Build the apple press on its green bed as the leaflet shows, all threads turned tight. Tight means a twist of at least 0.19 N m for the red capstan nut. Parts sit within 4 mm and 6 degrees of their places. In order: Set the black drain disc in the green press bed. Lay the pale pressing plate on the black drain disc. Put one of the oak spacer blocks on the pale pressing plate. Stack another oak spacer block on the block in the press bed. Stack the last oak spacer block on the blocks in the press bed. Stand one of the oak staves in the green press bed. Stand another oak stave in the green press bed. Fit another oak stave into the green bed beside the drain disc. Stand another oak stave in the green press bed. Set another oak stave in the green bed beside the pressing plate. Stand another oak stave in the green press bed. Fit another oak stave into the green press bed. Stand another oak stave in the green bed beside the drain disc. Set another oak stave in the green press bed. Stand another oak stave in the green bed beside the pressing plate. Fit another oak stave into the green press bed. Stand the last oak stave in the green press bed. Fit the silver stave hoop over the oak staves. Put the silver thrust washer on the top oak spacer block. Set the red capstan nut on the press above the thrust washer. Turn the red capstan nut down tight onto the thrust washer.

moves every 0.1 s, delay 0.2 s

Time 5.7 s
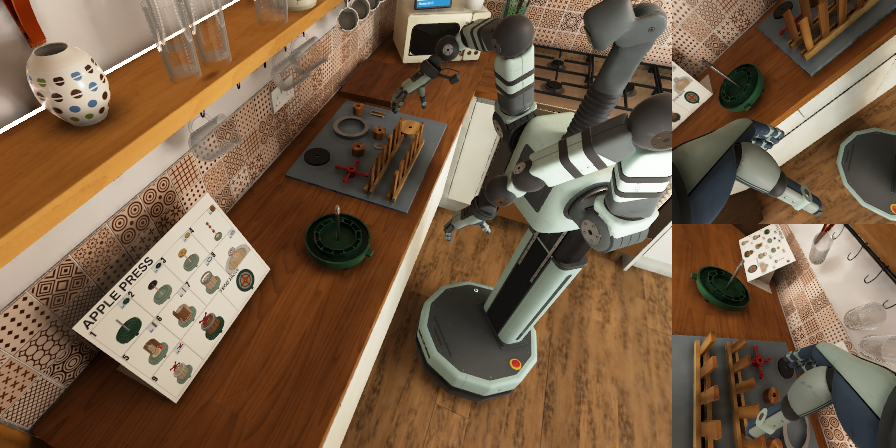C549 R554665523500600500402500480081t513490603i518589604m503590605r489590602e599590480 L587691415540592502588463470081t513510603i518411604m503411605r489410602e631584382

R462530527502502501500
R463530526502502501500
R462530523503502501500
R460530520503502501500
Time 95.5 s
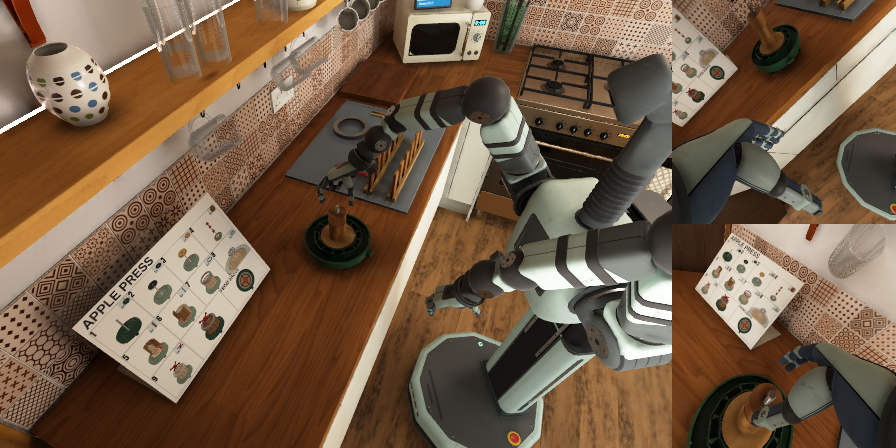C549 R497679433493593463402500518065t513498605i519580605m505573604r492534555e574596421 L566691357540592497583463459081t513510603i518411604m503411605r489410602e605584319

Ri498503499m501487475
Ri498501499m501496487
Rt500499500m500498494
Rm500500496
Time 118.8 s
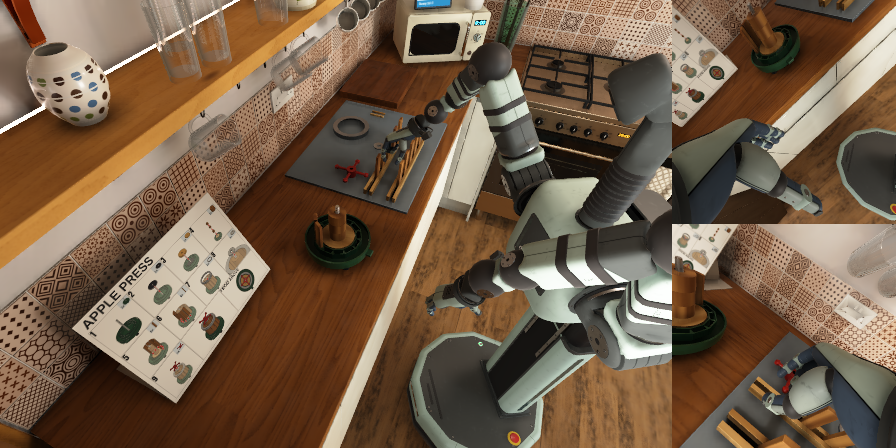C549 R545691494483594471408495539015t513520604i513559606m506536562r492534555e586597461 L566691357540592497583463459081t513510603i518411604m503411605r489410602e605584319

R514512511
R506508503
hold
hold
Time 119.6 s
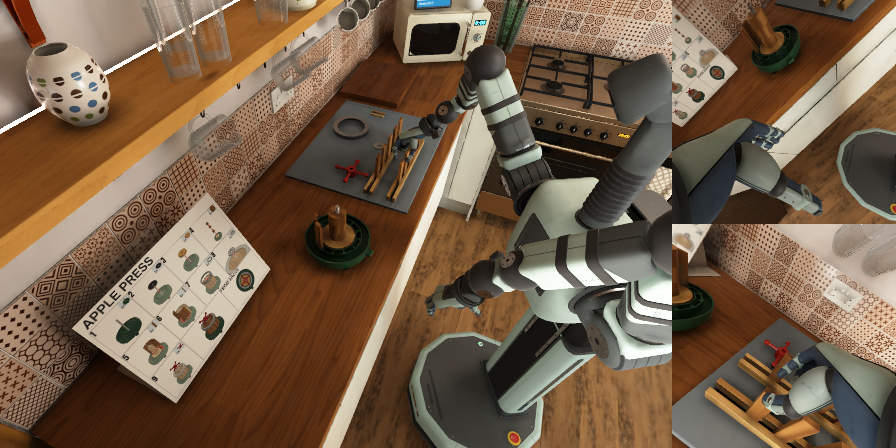C549 R552696500482594471410495543015t513520604i513559606m506536562r492534555e587601468 L566691357540592497583463459081t513510603i518411604m503411605r489410602e605584319

R501507500t500501500i500497500
R501516501t500504500i500494500
R502519501i500494500
R502516501t499504500i500493500
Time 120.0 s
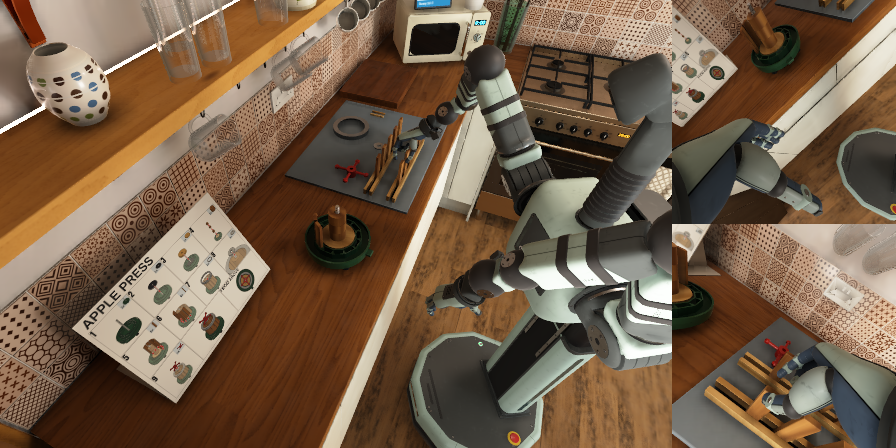C549 R552699501482594471410496543013t513521604i513557606m506536562r492534555e587603471 L566691357540592497583463459081t513510603i518411604m503411605r489410602e605584319

R502509500t500504500i501493500
Rt500504500i501493500
Rt500504500i501493499
Rt500504500i501493499
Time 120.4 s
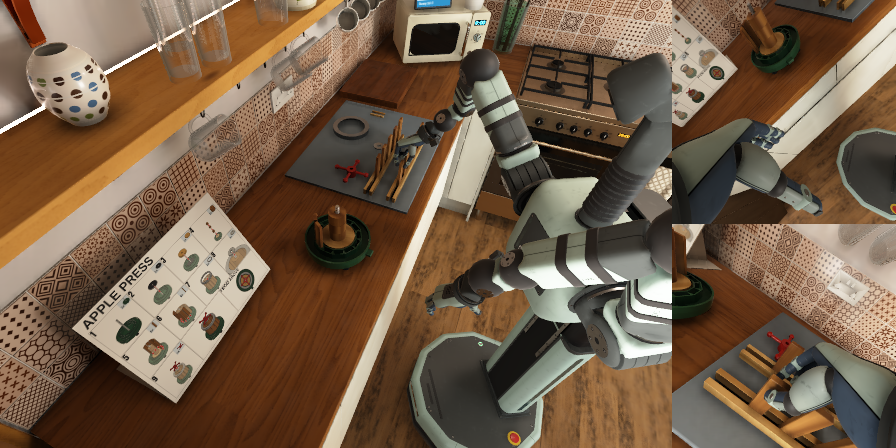C549 R552704501482594471410495543004t513526604i514549606m506536562r492534555e587606474 L566691357540592497583462459081t513510603i518411604m503411605r489410602e605584319

Rt500501500i500497499
R501499500t501505498i501494498
Rt501509497i501491496m500500497r500500497
Ri501492497
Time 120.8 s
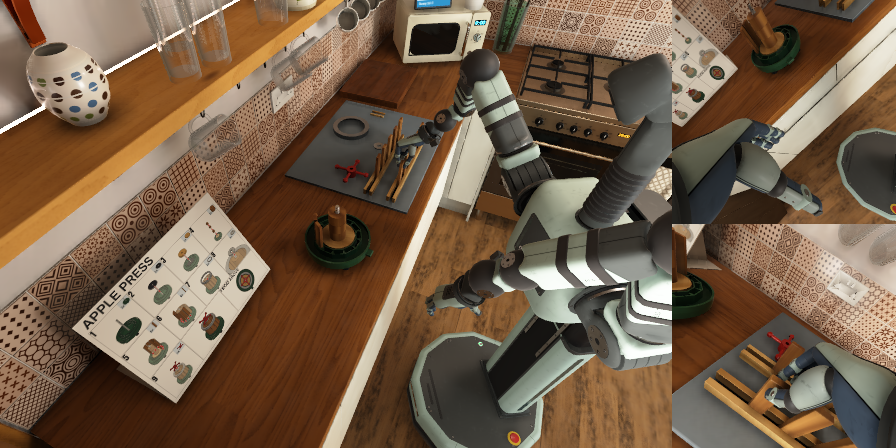C549 R552704501482594471410495543002t513526605i514546606m506536562r492534555e587606474 L566691357540592497583463459081t513510603i518411604m503411605r489410602e605584319

R501496499t500510497i501492497
R501484498m500500497r500500498
R499472497r500500498
R491469490t501509498m500500497r500500498
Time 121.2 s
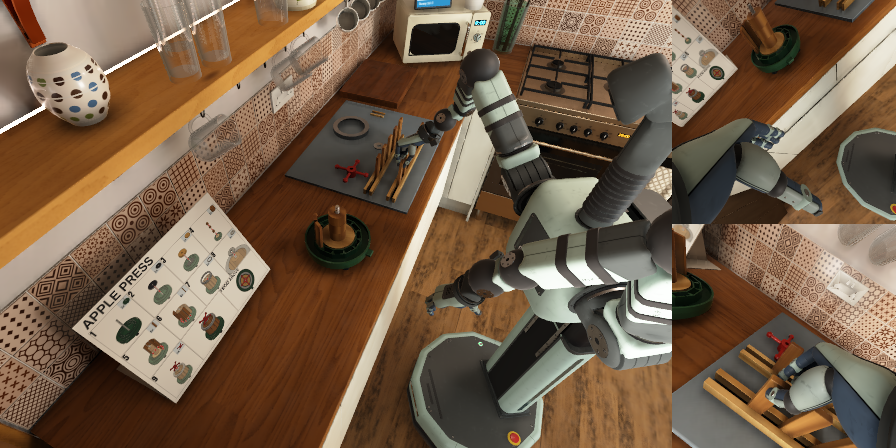C549 R552702501482594471410496543001t512527604i514545605m506536558r492534552e587605472 L566691357540592497583462459081t513510603i518411604m503411605r489410602e605584319

R480474482500501500500
R467484473m500500497r500500498
R458493468
R454497465
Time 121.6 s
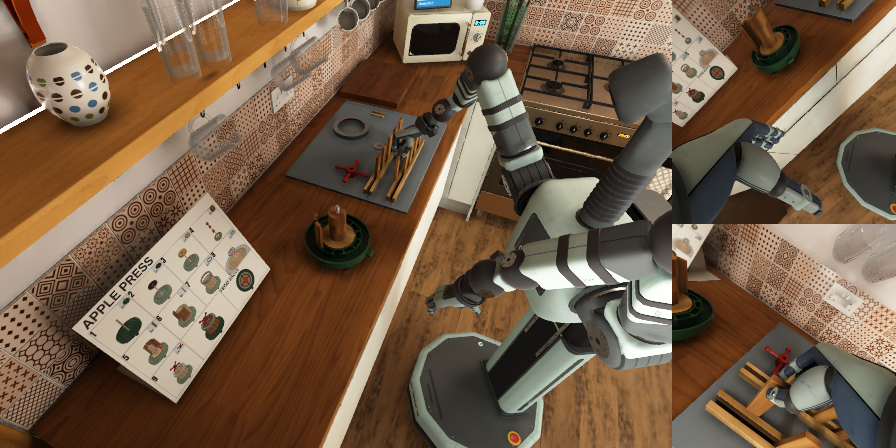C549 R544691495482594471410496543001t512527604i514545605m506536555r492534550e584598461 L566691357540592497583463459081t513510603i518411604m503411605r489410602e605584319

R455497465500501500500t502509497m500501499r500501499
R456496464
R456496464501501501500
R455497464501501501500m500501499r500501499e479508460
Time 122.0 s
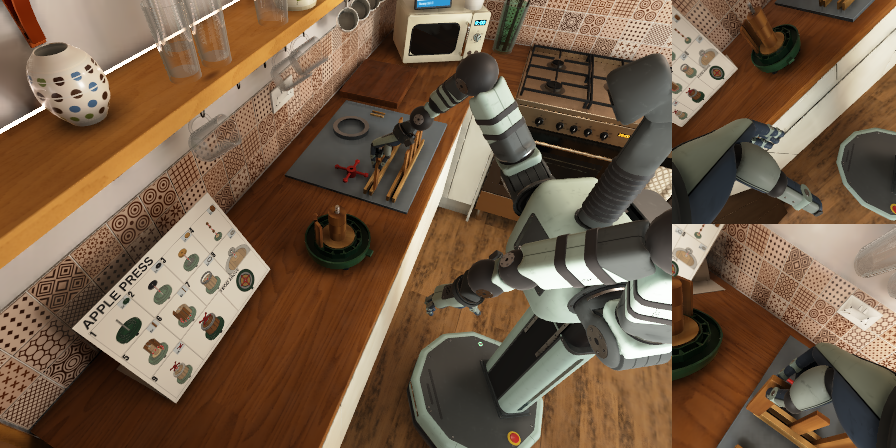C549 R524691481482594471410496544001t513528604i514545605m506537553r492535548e575598446 L565691357540592497583462459081t513510603i518411604m503411605r489410602e605584319

R455497464
R455497464500501500500
R455497465
R456497465501501500500
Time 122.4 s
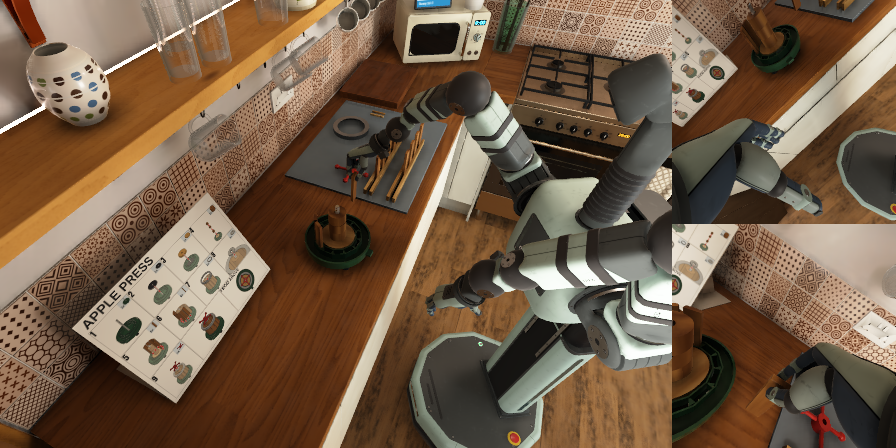C549 R505690466482594472411496545002t513528604i514545605m506538553r492536547e568601431 L565691357540592497583462459081t513510603i518411604m503411605r489410602e605584319

R457497464
R461498463500501501500
R468499464
R479500470500501501500
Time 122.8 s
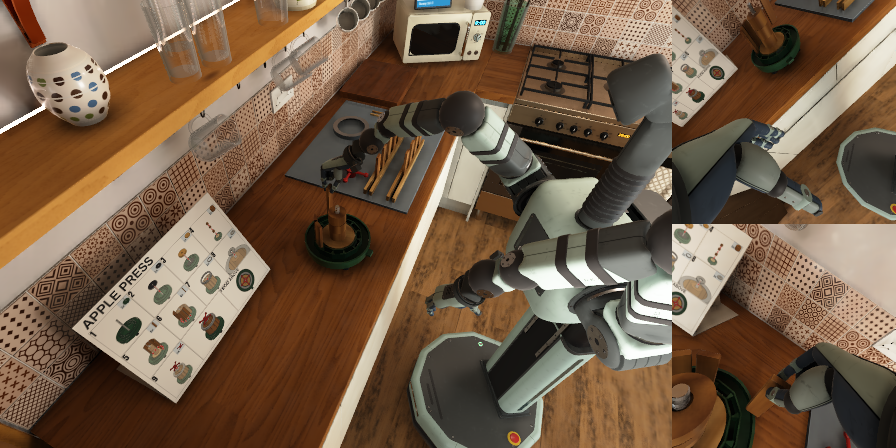C549 R487689452481594472411496546002t513528604i514545605m506538553r492536547e563606420 L566691357540592497583463459081t513510603i518411604m503411605r489410602e606584319

R489501478
R497500488
hold
hold
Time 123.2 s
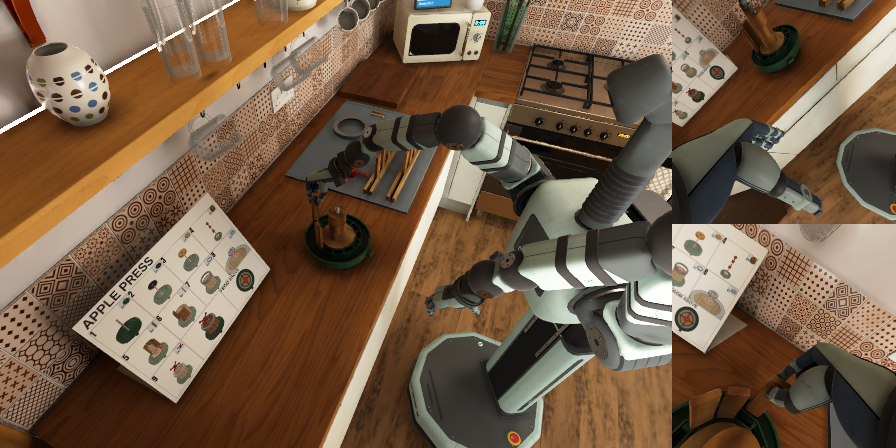C549 R480690442481594472411496546002t513528604i514545605m506538553r492536547e562609415 L566691357540592497583463459081t513510603i518411604m503411605r489410602e606584319

hold
hold
hold
hold
hold
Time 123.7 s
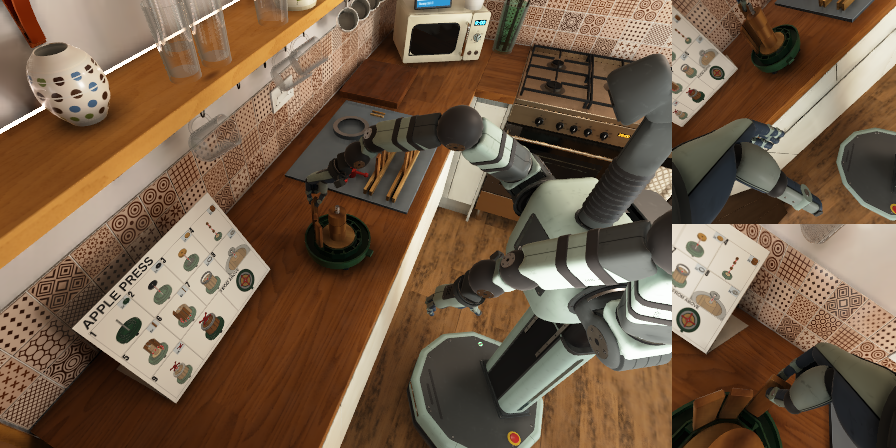C549 R480690442481594472411495546002t513528604i514545605m506538553r492536547e562609415 L566691357540592497583463459081t513510603i518411604m503411605r489410602e606584319

hold
R502499501
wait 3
R502499499
R504500498501501499500
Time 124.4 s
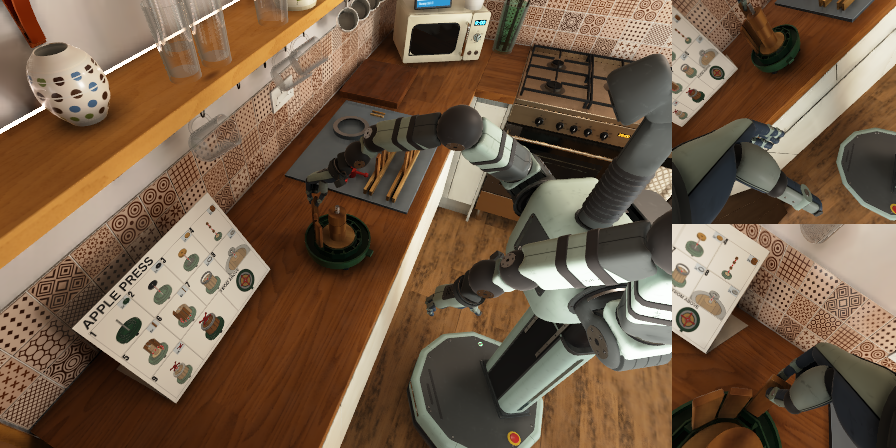C549 R480690442481594472411495546002t513528604i514545605m506538553r492536547e562609415 L566691357540592497583463459081t513510603i518411604m503411605r489410602e606584319

R505501497501502499500
R506501497501502499500
R505502497501501499500
R504503498501501499500
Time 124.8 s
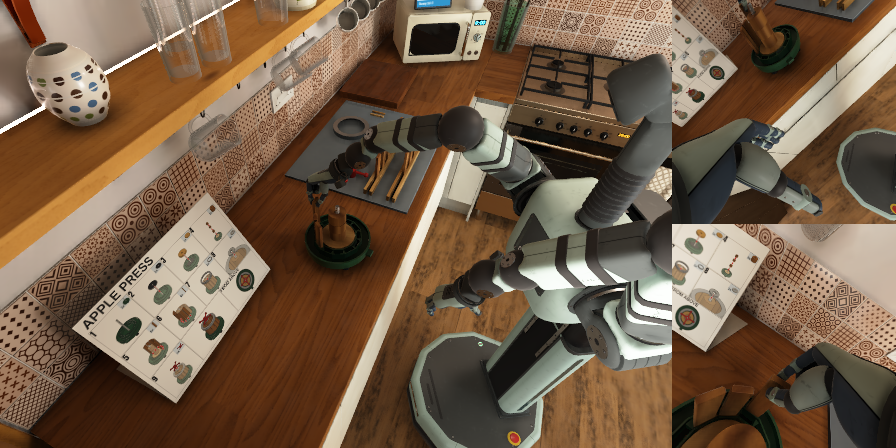C549 R481690442481595473412496548002t513528604i514545605m506538553r492536547e563608413 L566691357540592497583463459081t513510603i518411604m503411605r489410602e606584319

R503505499
R502505500
R501505500
R501505500
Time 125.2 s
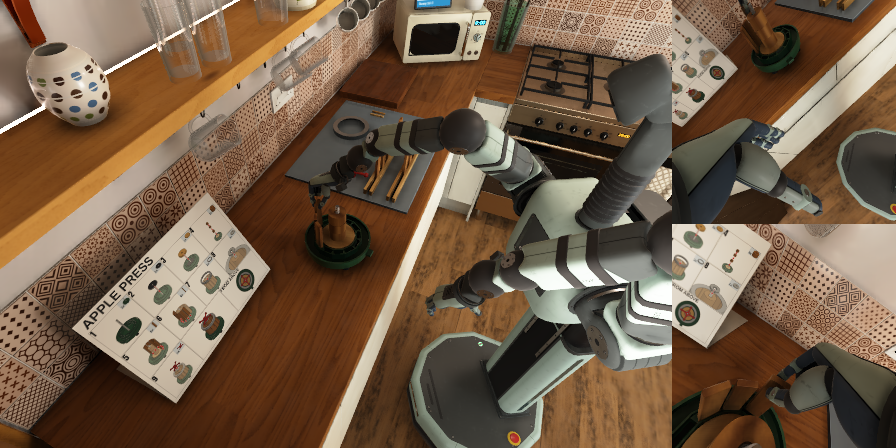C549 R483692441482595475413497549002t513528604i514545605m506538553r492536547e563609412 L566691357540592497583463459081t513510603i518411604m503411605r489410602e606584319

R501505499
R502505499
R502505500e496506498
R501504500
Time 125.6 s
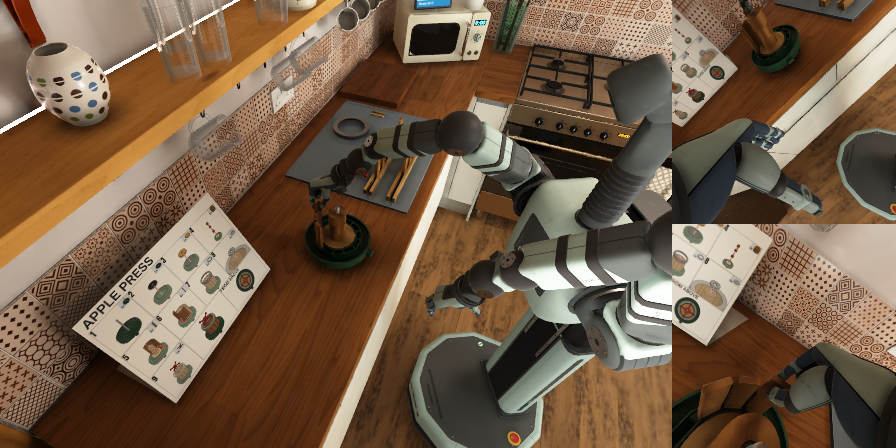C549 R482695441482595475413497549002t513528604i514545605m506538553r492536547e562610412 L566691357540592497583463459081t513510603i518411604m503411605r489410602e606584319

R501504500
R501505500
R502504500
hold
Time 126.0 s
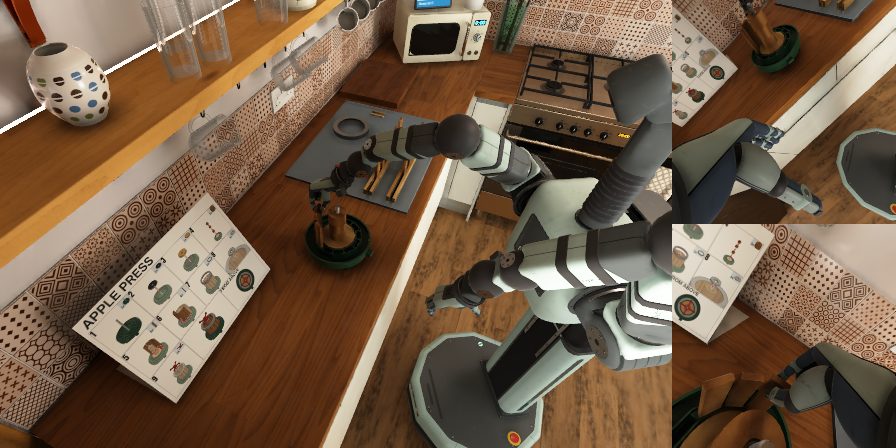C549 R483697441482595474413497549002t513528604i514545605m506538553r492536547e561612412 L566691357540592497583463459081t513510603i518411604m503411605r489410602e606584319

hold
R501499499
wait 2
R501500500t501506498i501494498
Rt500502499i500498499
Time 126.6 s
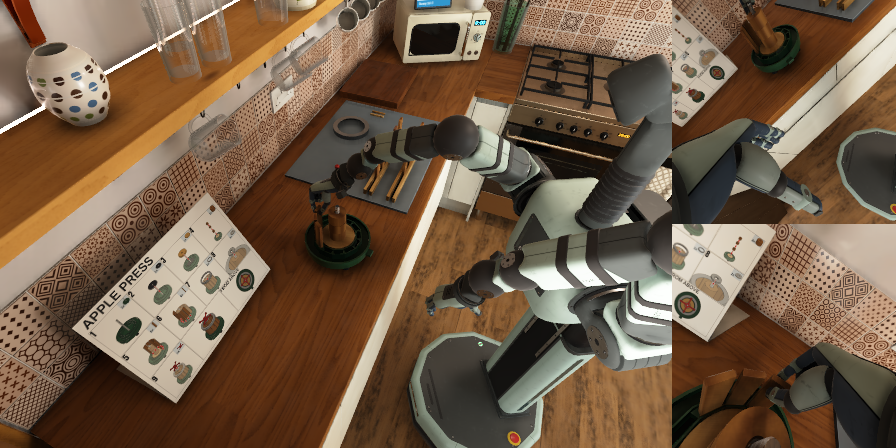C549 R483698441482595475413497549002t513528604i514545605m506538553r492536547e560612411 L566691357540592497583463459081t513510603i518411604m503411605r489410602e606584319

Rt500499500i500501500
R501498500
Rt500499500i500501500
R501497500i500501500
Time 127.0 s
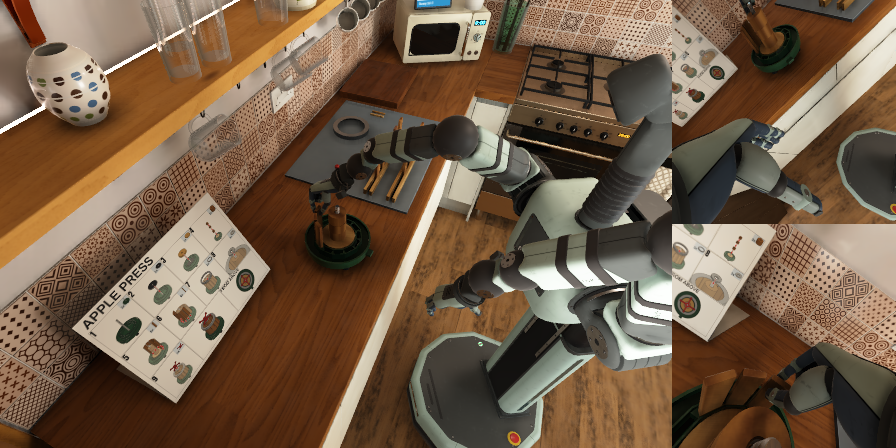C549 R483698441482595475413497549004t513526604i514547606m506538553r492536547e560612412 L566691357540592497583463459081t513510603i518411604m503411605r489410602e606584319

R501496499t500497500i499503500
R502493500t500494500i499508500m500499502r500499502
R502482500t500492500i499511500m500499503r500499504
R505472504t500494500m500499506r500498505
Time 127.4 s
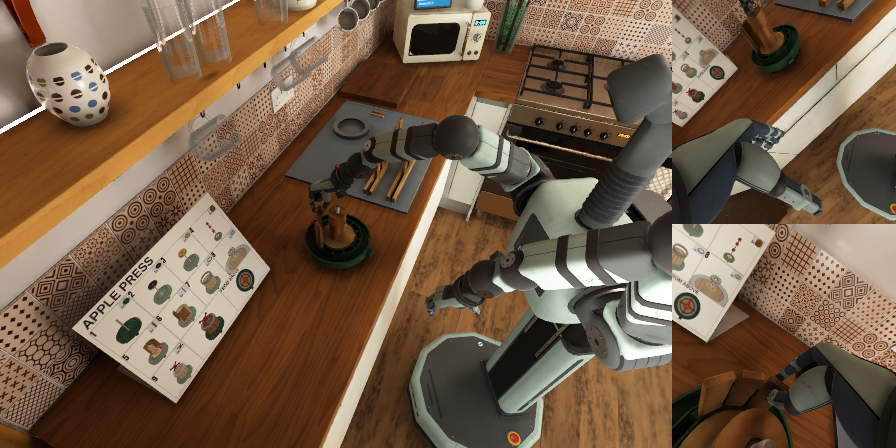C549 R482697441482595474413497549008t512523604i513550606m506538553r492535548e561611412 L566691357540592497583463459081t513510603i518411604m503411605r489410602e606584319

R516477519500499500500t500498500m500500504r500499505
R528491536499498500500t500501500r500499504
R534500547m499500502r500500503
R535502549499499501500e501493534
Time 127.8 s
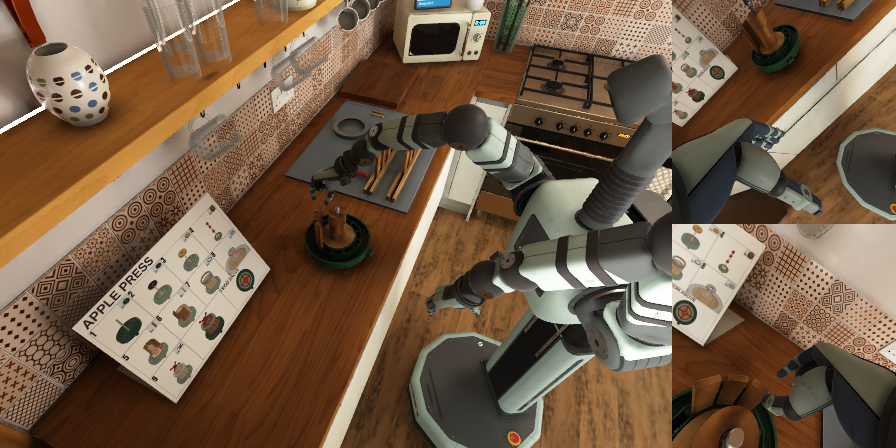C549 R490689451482595474412496547017t512519604i512559606m506537558r492533554e565605416 L566691357540592497583463459081t513510603i518411604m503411605r489410602e606584319

R535502548
R535502546500498500500m500500502
R535502546500498500500
R535502546499498500500m500500502
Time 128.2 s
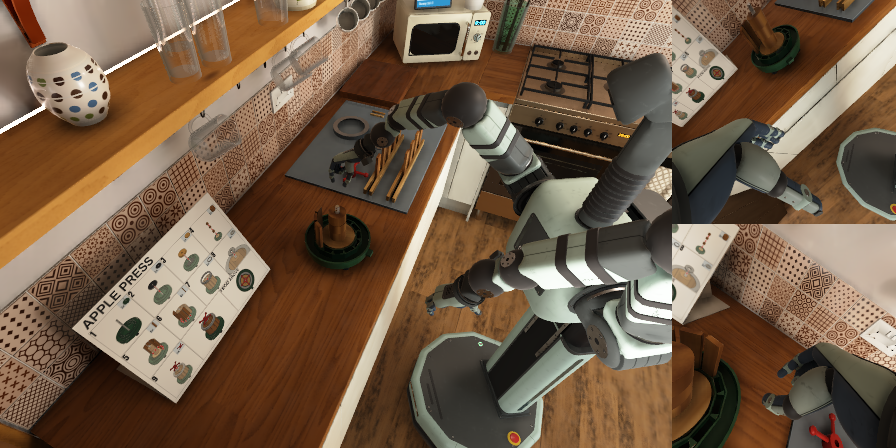C549 R502690469482595473412496546016t512519604i513559606m505537560r492534555e566602431 L566691357540592497583462459081t513510603i518411604m503411605r489410602e605584319

R536502546m500500502
R536502547500499500500
R535502546500498500500
R534502545e513509542
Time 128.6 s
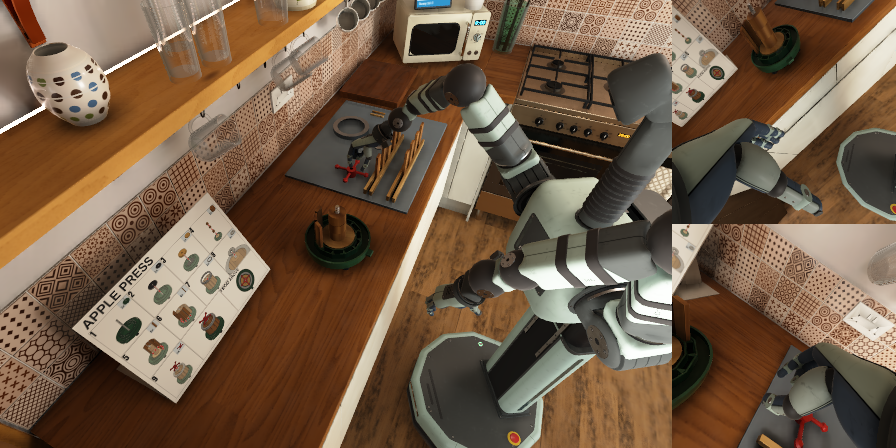C549 R517691488482594472411496545016t512519604i513559606m505536562r492534555e572602450 L566691357540592497583463459081t513510603i518411604m503411605r489410602e605584319

R533502543499499501500e514511538
R530504538500499501500
R521508526500499500500
R511510513
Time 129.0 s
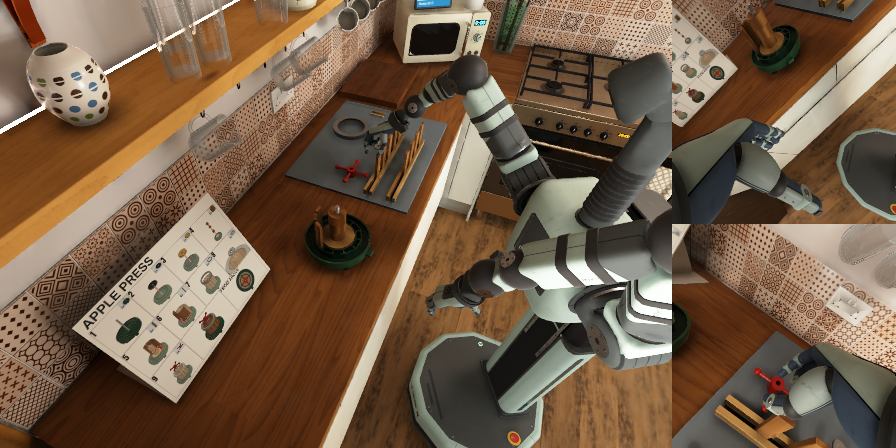C549 R530693506482594471410496543016t512519604i513559606m505536562r492534555e578606466 L566691357540592497583462459081t513510603i518411604m503411605r489410602e605584319

R505508504
hold
hold
hold
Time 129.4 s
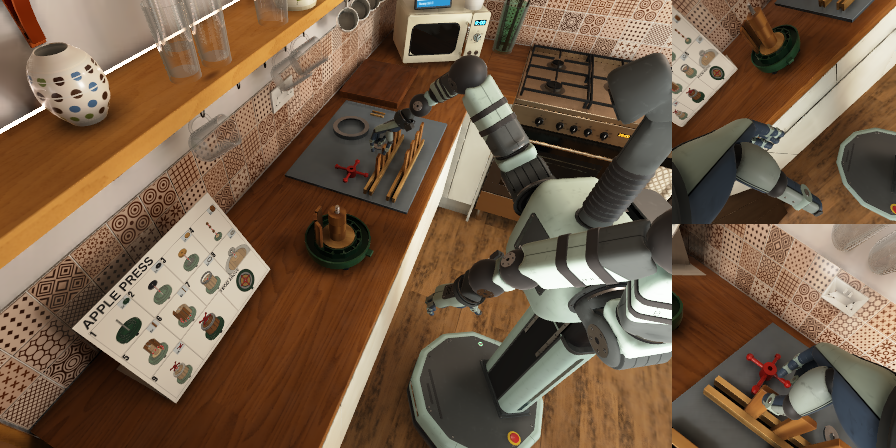C549 R533696510482594471410496543016t512519604i513559606m505536562r492534555e579609470 L565691357540592497583463459081t513510603i518411604m503411605r489410602e605584319

hold
R501507499t500501500i500497499
R500516499t500504501i500494500
R500519499t500504500
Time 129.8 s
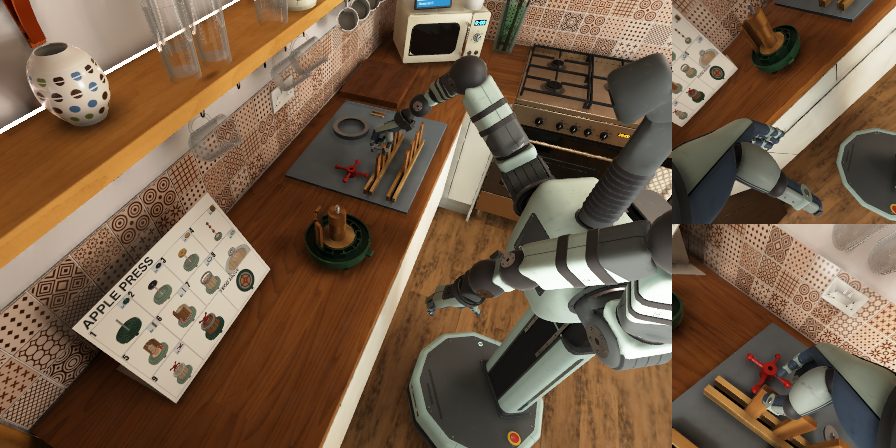C549 R533697510482594471410496543015t512520604i513559605m505536562r492534555e579609471 L566691357540592497583463459081t513510603i518411604m503411605r489410602e605584319

R500516499t500505500i500495500
R501509499t500505500i501494500
Ri501494500
Rt500504500i501494500
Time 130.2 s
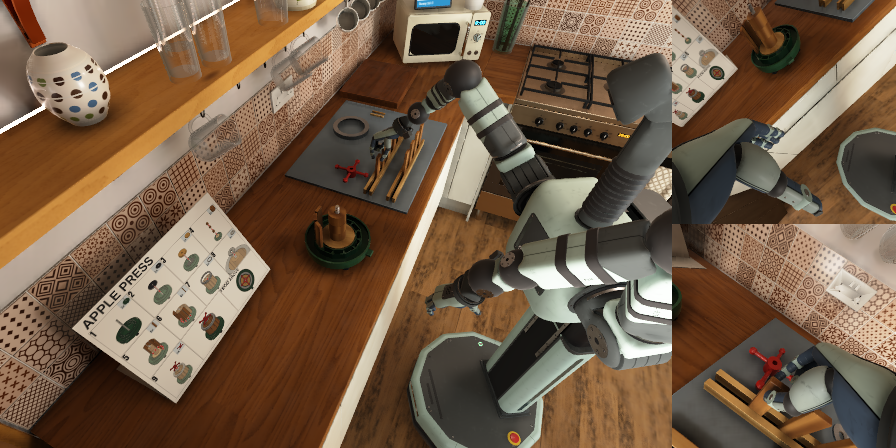C549 R533704510482594471410496543007t513525605i513552606m505537562r492534555e578613473 L565691357540592497583462459081t513510603i518411604m503411605r489410602e605584319

R501498498t500505500i501494500
Rt500505500i501494500
Rt500503499i500496499
Rt501507497i501492496m500500498r500500498
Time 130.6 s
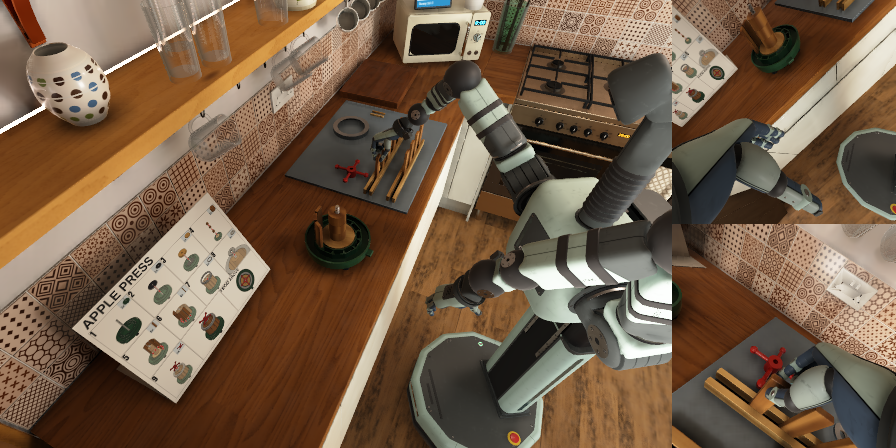C549 R533704510482594471410496543002t513528605i514547607m505537562r492534555e578613473 L566691357540592497583463459081t513510603i518411604m503411605r489410602e605584319

Rt501510496i501492496m500500497
Rt501513496i501492496r500500497
Ri502490497m500500497
Rt501511497i502489497m500500497r500500498
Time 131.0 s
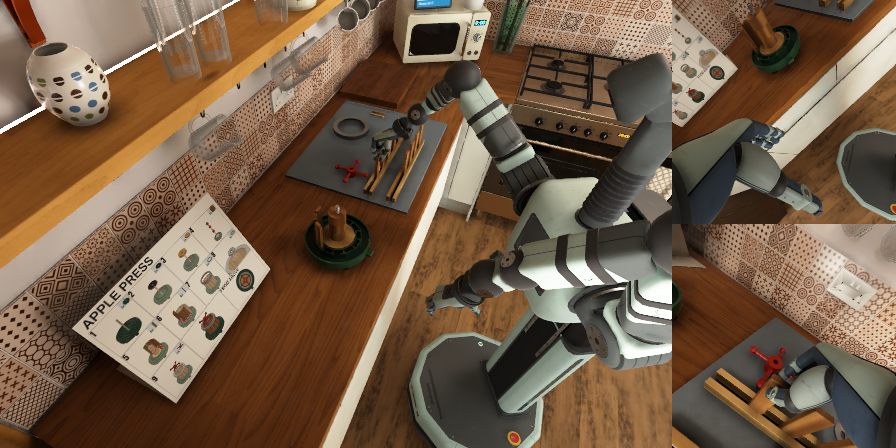C549 R533704510482594471410496543001t513528604i514546605m505537560r492534553e578613473 L566691357540592497583462459081t513510603i518411604m503411605r489410602e605584319

R501499498
Ri501488496m500500497r500500498
hold
Ri502488496m500500498r500500498
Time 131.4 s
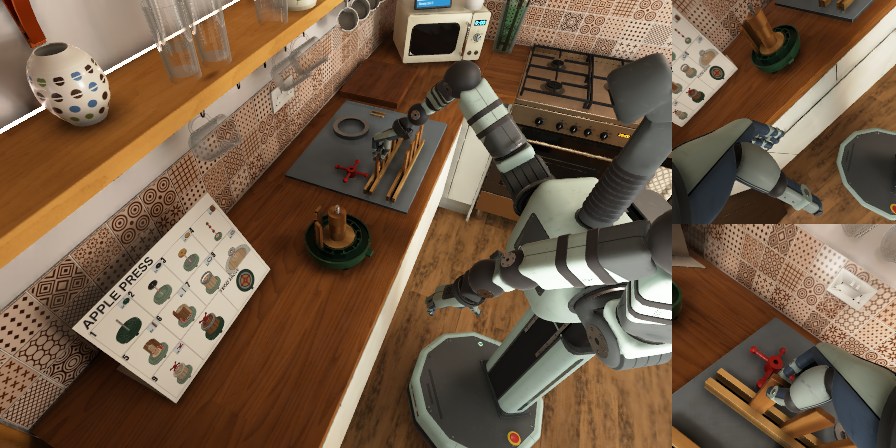C549 R532704510482594471410496543000t512529604i513546606m505537556r492534551e577613473 L566691357540592497583463459081t513510603i518411604m503411605r489410602e605584319

Rm500500498r500500498
R501491499
R501478499
R495469495500502500500m500501499r500501499
R485469489500506500500
